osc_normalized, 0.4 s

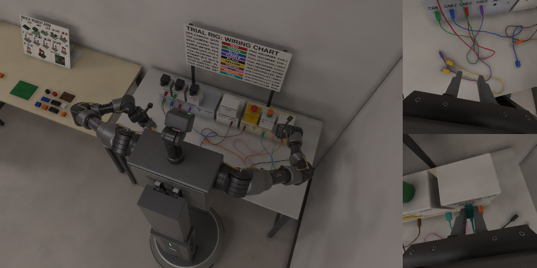R 640 -390 171, 51 0 -86, -1 -100 0, 17. L 393 341 208, 34 -16 -93, -42 -91 0, 36. Base. Camera -403 -300 1874, 44 18 -88, 36 -93 -1

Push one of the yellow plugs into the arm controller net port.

[0.008, 0.005, -0.002, 0.000, 0.000, 0.000, 0.46, -0.006, 0.004, 0.003, 0.000, 0.000, 0.000, 0.35, -0.001, 0.000, -0.001]
